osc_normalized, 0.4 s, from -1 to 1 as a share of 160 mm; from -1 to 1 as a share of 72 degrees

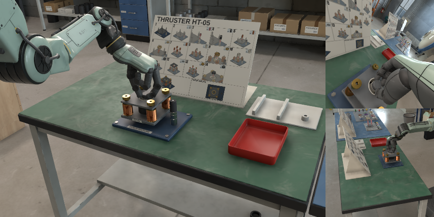R 603 152 108, 1 -1 -100, 51 -86 1, 16, tips 14 39 147, 32 76 150, 7 71 148, -13 51 67. Base. Camera -22 -589 565, 60 64 -47, 71 -70 -5

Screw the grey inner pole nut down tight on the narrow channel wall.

[0.007, 0.000, -0.002, 0.001, 0.000, -0.332, 1.00, 0.008, -0.017, 0.007, 0.000, 0.000, 0.000, -0.001, 0.028, 0.020, 0.000, 0.000, 0.000, 0.000, 0.000, 0.000]
